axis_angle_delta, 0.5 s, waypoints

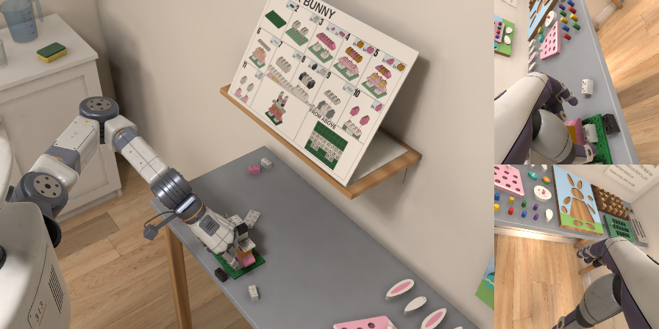R 444 -238 1027, 0 0 -100, 100 0 0, 96, tips 15 -12 123, 21 106 124, 4 106 125, -13 107 122, -28 104 102. L 438 256 881, 19 21 -96, -73 69 1, 40, tips 15 -9 124, 15 -85 126, 6 -44 74, -10 -40 66, -21 -39 60. Base. Camera 449 -612 1944, 4 75 -66, 100 -6 0

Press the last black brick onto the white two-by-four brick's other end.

right position: 0.0 0.0 0.0
left position: -0.4 -0.1 -3.4; rotation: 0.10 -0.19 -0.98 7.5; thumb: 0.0 0.0 0.0; index: 0.0 0.0 0.0; middle: 0.0 0.0 0.0; ring: 0.0 0.0 0.0; little: 0.0 0.0 0.0
base: 0.0 0.0 0.0
